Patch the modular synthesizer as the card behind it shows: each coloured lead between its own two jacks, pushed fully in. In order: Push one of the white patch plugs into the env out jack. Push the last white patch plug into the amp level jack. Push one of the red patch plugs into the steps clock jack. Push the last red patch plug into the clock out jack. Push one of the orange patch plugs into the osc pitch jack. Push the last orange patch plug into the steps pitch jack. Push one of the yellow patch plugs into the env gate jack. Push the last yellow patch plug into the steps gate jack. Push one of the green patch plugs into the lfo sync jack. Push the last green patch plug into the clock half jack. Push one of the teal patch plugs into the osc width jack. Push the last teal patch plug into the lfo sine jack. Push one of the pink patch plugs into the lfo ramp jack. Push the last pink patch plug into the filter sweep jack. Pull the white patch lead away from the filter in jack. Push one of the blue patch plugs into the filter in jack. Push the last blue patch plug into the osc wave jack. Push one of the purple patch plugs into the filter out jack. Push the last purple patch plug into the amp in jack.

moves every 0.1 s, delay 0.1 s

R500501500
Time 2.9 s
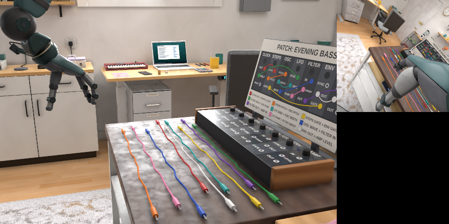C516 R435556463500600500577500564096t515488623i521606624m504606625e449428470

R500503500
R500507500e499499499
R500512500e499504499
R500517500e499509499
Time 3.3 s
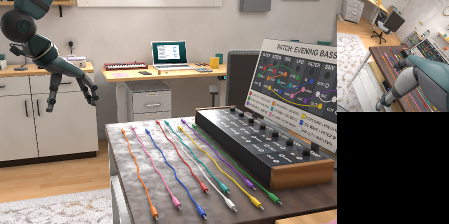C516 R435558463500600500577500564096t515488623i521606624m504606625e449429470

R500521500e499514499
R500526500e500519500
R500525500e500518500
R500521500e499513499
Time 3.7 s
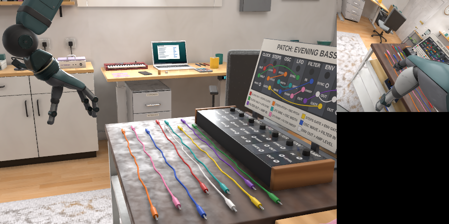C516 R435567463500600500577500564096t515488623i521606624m504606625e449438470

R500521500e499513499
R500521499e499513499
R500520500e499512499
R500519500e498511499
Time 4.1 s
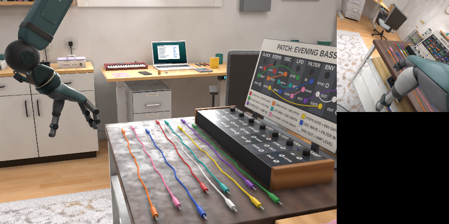C516 R435575463500600500577500564096t515488623i521606624m504606625e449446470

R500521500e499513499
R500521500e499514499
R500521500e499513499
R500522500e499514499
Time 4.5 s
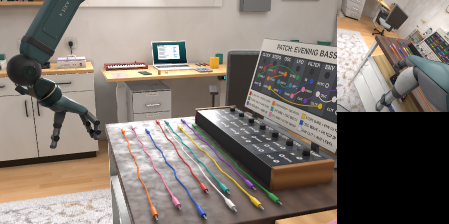C516 R435583463500600500577500564096t515488623i521606624m504606625e449454470

R500522500e499514499
R500522500e499514499
R500522500e499514499
R500522500e499514499
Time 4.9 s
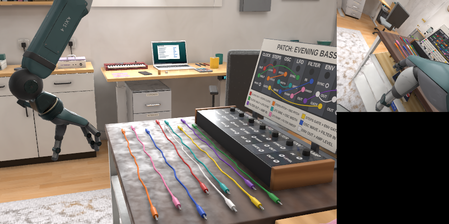C516 R435592463500600500577500564096t515488623i521606624m504606625e449463470

R500521500e499513499
R500522500e499514499
R500522500e499514499
R500522500e499514499
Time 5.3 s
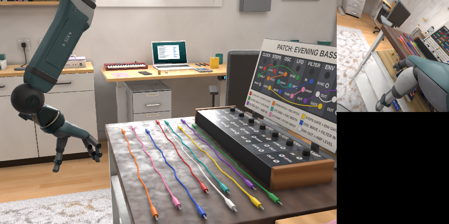C516 R435601463500600500577500564096t515488623i521606624m504606625e449472470

R500521500e499513499
R500519500e498510498
R500514500e498505498
R500508500
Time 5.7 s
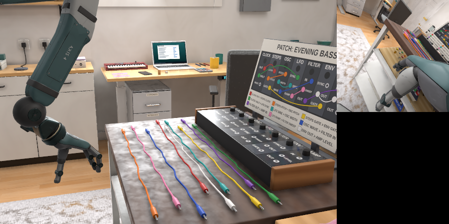C516 R435609463500600500577500564096t515488623i521606624m504606625e449480470

hold
hold
Rm500499500
Ri498500500m500488501
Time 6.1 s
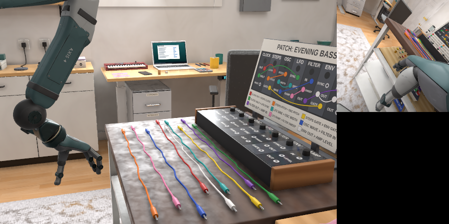C516 R435609463500600500577500564096t515488623i521606624m504606625e449481470

Ri496500500m500457488
Ri495500500m501442464
Rm502455454
Ri498500500m502479464
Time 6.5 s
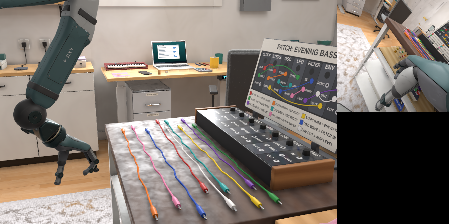C516 R435609463500600500577500564077t515488623i517605624m505555604e449482470

Rm501495484
Rm500498493
Rm500499495
R504499503t500510501i499489501
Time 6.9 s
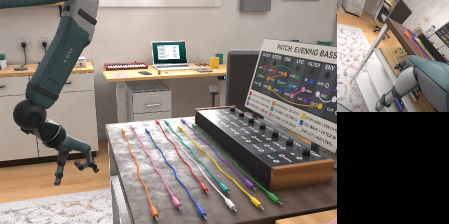C516 R435610463500600500577500564072t515488623i516605624m506544577e449482470

R513494509500501500500t500512501
R523488516t500513501i500487500
R532482523501502500500t500510497i500488490
R536475525501502500500t500511490i500487485
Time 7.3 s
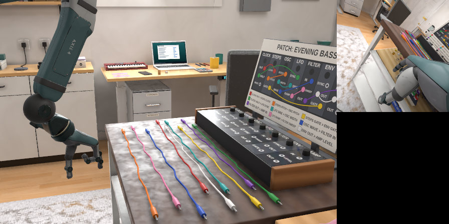C516 R442606468500600500578500563052t515500624i515591625m506543574e448475468

R535467522501503500500t501513483i501489484
R539457522503504498500t501510485i500499490
R545451523503505499500t501511490i499503497
R535456514501505503500t500511497i499497501
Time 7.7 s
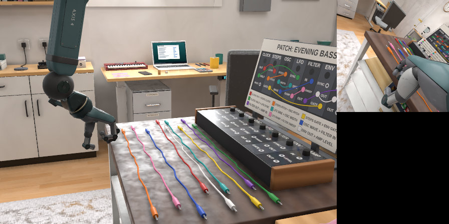C516 R455591477502600503580497561026t517515608i517570607m506543574e442456462

R524452508501505501500t501512499i500495500
R520450504501505500500t501508500i500499500
R521451501502505501500t500503498i501494497m500500499
R520451498502506500500t500498500i500498500m500500501
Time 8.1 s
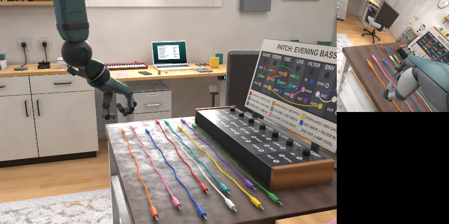C516 R466570480500600505584497555012t517528607i517566608m506543574e431436450

R517450494503507500500t500501500m500500501
R518452488503509500500t501503500m500500501
R521457481505512500500t500504500i500499500
R527467479506514499500t501508497i502491496m500500498
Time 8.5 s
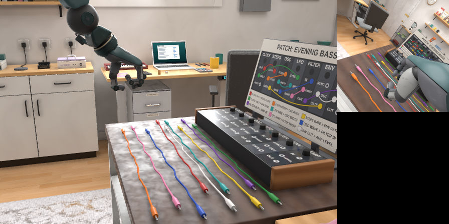C516 R473549478501600509589495545009t518529606i518564608m506543574e416423436

R533480483506514499500t500501500i500499500m500501500
R541492491506513499500i500502501
R550498499505511499500i499505502m500500501
R551501504504508499500
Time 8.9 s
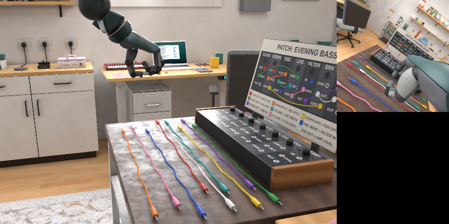C516 R488541473504598518596491526007t518531606i518562607m506544574e413421430

R546501505504507499500
R537501504503505499500
R526502502502503499500
R517502501502502499500
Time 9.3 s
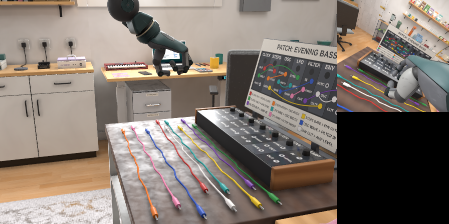C516 R506541475506597522598490517008t518531606i518563608m506543574e424426433

R509501501
R504501500
hold
hold
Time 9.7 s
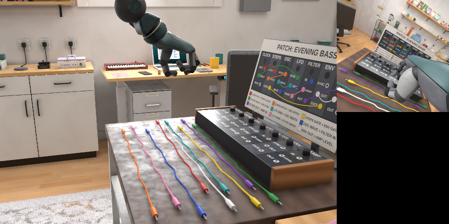C516 R509541476507597523598489515008t518531606i518563608m506543574e426428434

R500501500500500500500
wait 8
R500502500
hold
hold
hold
R503504489498500499500
R507507476495500499500
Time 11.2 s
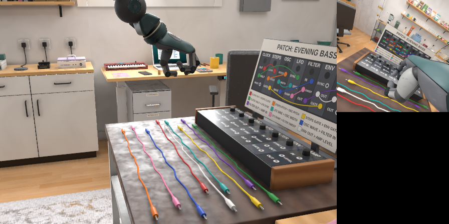C516 R509541476507597523598489515008t518531606i518563608m506543574e427428434

R511511463492500499500
R513513455491500499500
R514514450490500499500
R514514449489500499500
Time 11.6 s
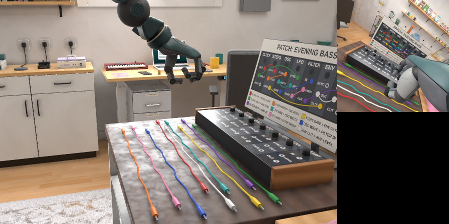C516 R513545462509599514598489516008t518531606i518563608m506543574e430429430

R515514448489499500500
R515515448489499500500
R515515448490499500500
R514516448490500501500
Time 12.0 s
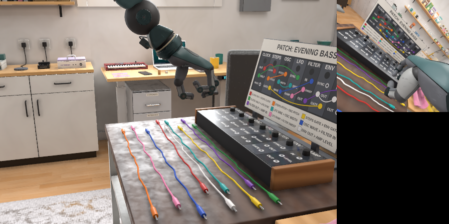C516 R520551441509600499598491519008t518531606i518563608m506543574e435432424

R514516449491500501500
R513518450491499501500
R513520451491499502500
R513522453492499502500
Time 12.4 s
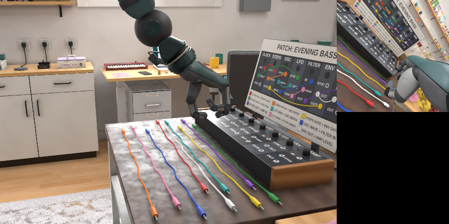C516 R525557420508599486598495521008t518531606i518563608m506543574e442437417

R512526456493500501500
R510530461495501501500
R508533467497502501500
R507534473498503500500
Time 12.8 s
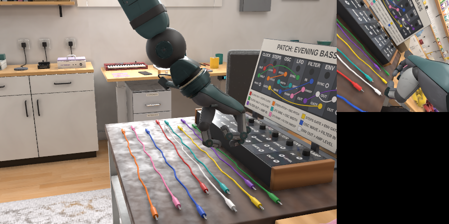C516 R530566404506597477598499521008t518531606i518563608m506543574e450445410

R505532479
R504526485500502500500
R502518490500502500500
R501512494
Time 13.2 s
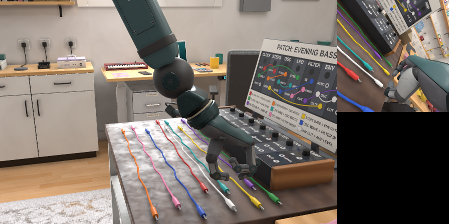C516 R533580393504597475598501518008t518531606i518563608m506543574e457455405

R501507497
R500505498
R500502499
R500501500
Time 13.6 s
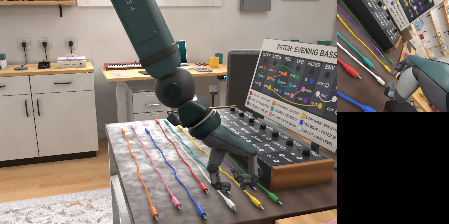C516 R533583392504597474599501517008t518531606i518563608m506543574e458458404

hold
hold
R499506502
R498511503
R497516505
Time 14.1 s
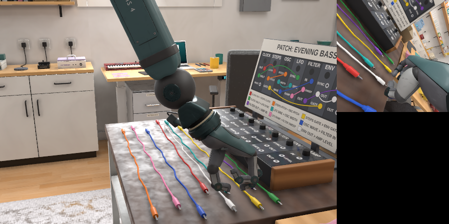C516 R533584392504597474599500517008t518531606i518563608m506543574e458458404

R496519505500499500500
R498518504
R499514502
R500509500
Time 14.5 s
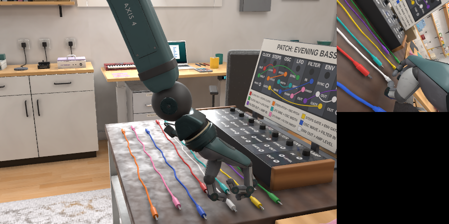C516 R532591394504597475598500518008t518531606i518563608m506543574e461463405

R500506500
R500504500
R500503500
Rt500505500i500496500
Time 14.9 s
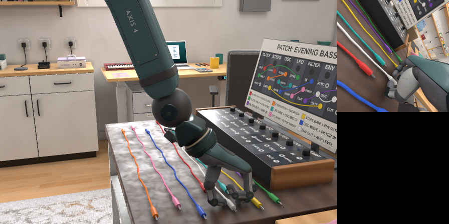C516 R532593394504597475598500518008t518531606i518563607m506543574e462465404

Ri500496501
Ri500496501
Ri500496501
Rt500501500i501495500
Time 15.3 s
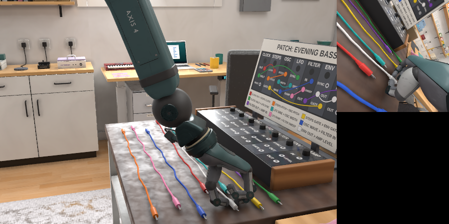C516 R532593394505597475598500518001t518535606i518560608m506543574e462465404

Rt500501500
Rt500500499i500498499
Rt501507495i501493495m500500498
Rt502514492i503487492m500500497
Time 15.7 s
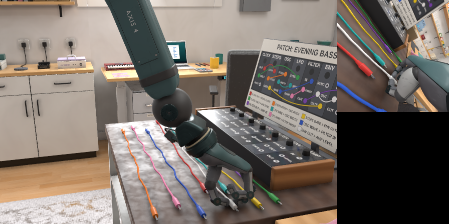C516 R532593394505597475598500518000t518535606i519557607m506543574e462465404

Rt502515491i503486491m500500497
Rt501515492i503485491m500500497
Ri503485491m500500497
Rm500500497
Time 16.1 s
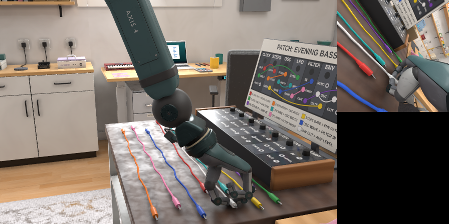C516 R532593394505597475598500518000t518537604i519556607m506543570e462465404

Rm500500497
hold
Rt502514492m500500497
R499501500500500500500t502513493i503486491m500500497
R499494500501502499500t502511494i502487492m500500497
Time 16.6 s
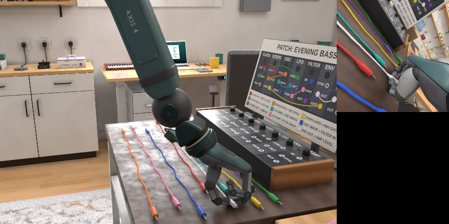C516 R532593394505597475598500517000t518538605i519556607m506543567e462465404

R500484500503504498500t501510495i502488493m500501498
R502474502505507496500t501506498i502492496m500501498
R503470505508509494500t500502500i500495498
R505470508510511492500m500501499
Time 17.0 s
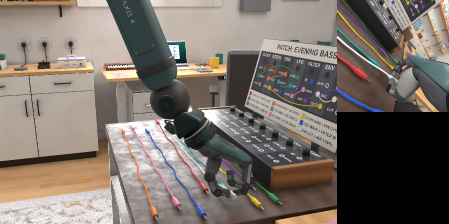C516 R532587394506597478599496512000t518537605i521556608m506544563e459460405

R507472509511512492500
R507474510512512492500i500496497
R507476511513512491500t501503498
R507478512513511491500
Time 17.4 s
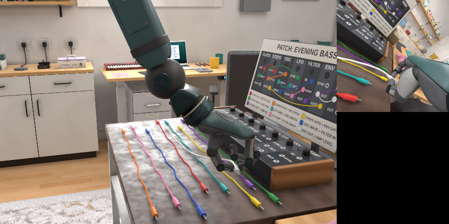C516 R535574398515599492599485494000t518536606i519556608m506545562e455452407

R509478512513511491500
R509480513514510491500
R509482514514509491500
R509485515514509492500
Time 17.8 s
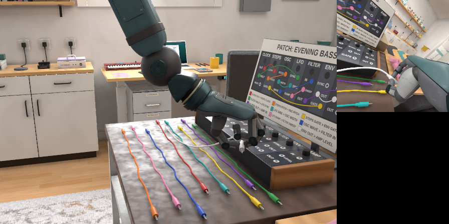C516 R539565404527596508594475475000t518536606i519556607m506545562e452448409

R510487516515508492500
R511489517515508491500
R511491518515507491500
R512493519516507492500
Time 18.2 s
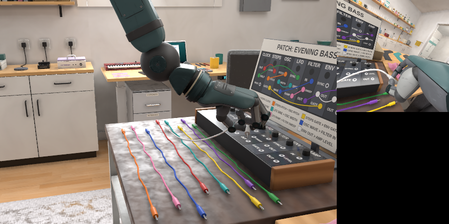C516 R544558411540588524586472458000t518536606i519556607m506545562e452447411

R513494520516506492500
R514497521517505492500
R514498521517505492500
R515500522517504493500t500503499
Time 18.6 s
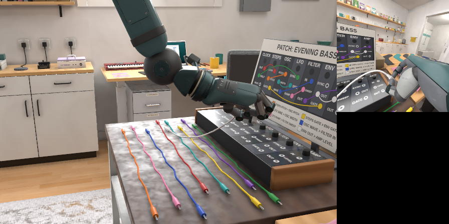C516 R549555420552576539579474444000t518536606i519556607m506545562e454450414

R515501523517504493500
R515503523518503493500
R515503523518503493500
R515505523518502493500
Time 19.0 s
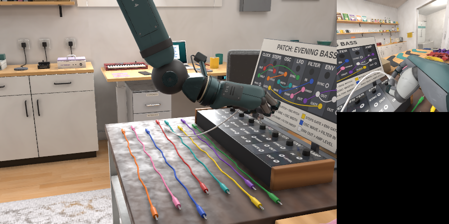C516 R556554430562559553573482434000t518536606i519556607m506545562e458456418

R514505522518502494500
R514507521518502494500
R513511520518501494500
R512520517518501495500
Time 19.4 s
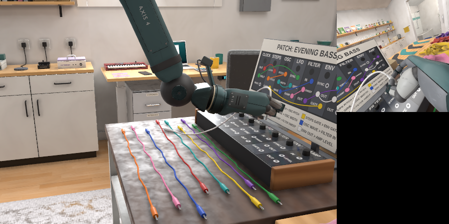C516 R562555440568538563570494429000t518536606i519556607m506545562e462465422

R509528513516501496500
R505531507511501497500
R502528503506501498500
R501520501
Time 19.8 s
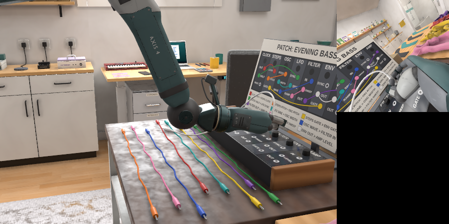C516 R566564446570519568569506428000t518536606i519556607m506545562e467479426

R500513500
R500507499
R500504499
hold
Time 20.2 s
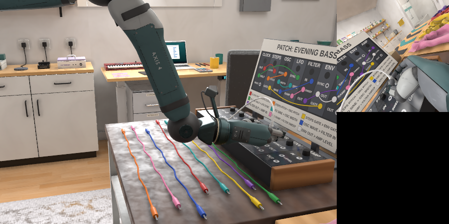C516 R566570446571517569569507428000t518536606i519556607m506545562e469485426

hold
hold
Rt501506498i501494497m500500501
Rt501507497i501492496
Rt501508496i502491495
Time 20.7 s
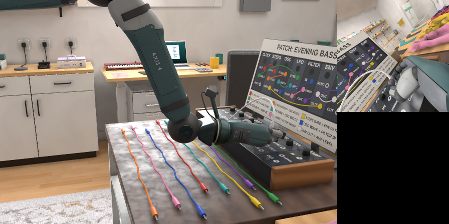C516 R566570446571517569569507428000t518536606i519556608m506545563e469485426

Rt501508497
hold
Rm500500499
R500502500500500500500
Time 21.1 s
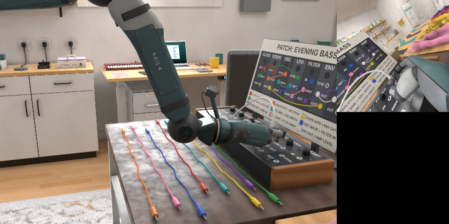C516 R566570446571517569569507428000t518537606i519556608m506545563e469485426

R501503500500500502500
R501506500501500504500
R502507500501500505500
R502508500501500506500
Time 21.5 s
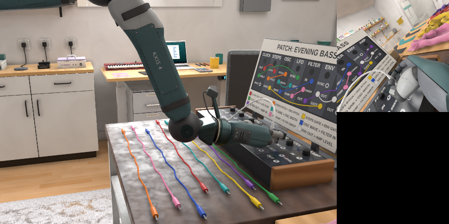C516 R566571446570519569568510427000t518537606i520556608m506545562e469485426

R502506500
R501505500500500502500
R500506500
R500505499
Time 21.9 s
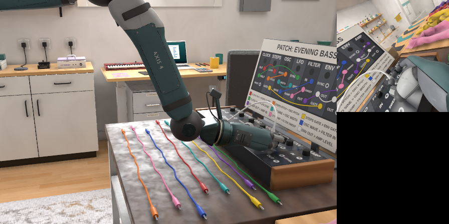C516 R567573446569522569567514427000t518537606i520556608m506545562e469485426

R499505499t501508496i501490494
R498505499t501511495i502488493
R497505500t501513493i503487491
R497505500t501515492i504485489
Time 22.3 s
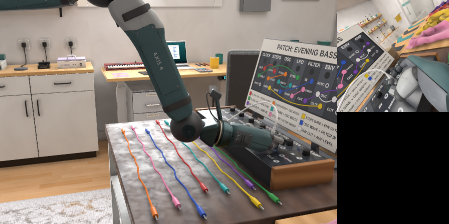C516 R567574445569522568567513427000t519537606i519556608m506545562e469486426

R496505500496499501500t501516491i504483488
R495505499491498502500t501518490i504482486
R494505499487497502500
R494505499486496502500
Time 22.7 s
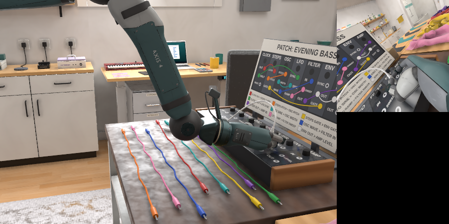C516 R566574445568527568568509428000t519537606i519556608m506545562e468484426

R496503498490497501500
R497503498495499501500
hold
hold
